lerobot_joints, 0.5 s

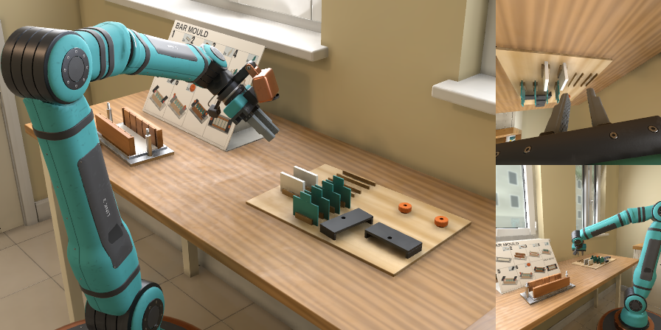R joints -37 -16 128 -49 69 101, 502 131 908, 51 -50 -70, 71 70 1, 28. Camera -245 -1209 1561, 41 80 -43, 88 -47 -3
{"j1.pos": -36.6, "j2.pos": -15.9, "j3.pos": 127.5, "j4.pos": -49.3, "j5.pos": 69.1, "j6.pos": 101.4, "grip.pos": 25}

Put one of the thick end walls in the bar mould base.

{"j1.pos": -26.8, "j2.pos": -8.9, "j3.pos": 124.1, "j4.pos": -47.8, "j5.pos": 79.3, "j6.pos": 115.0, "grip.pos": 25}
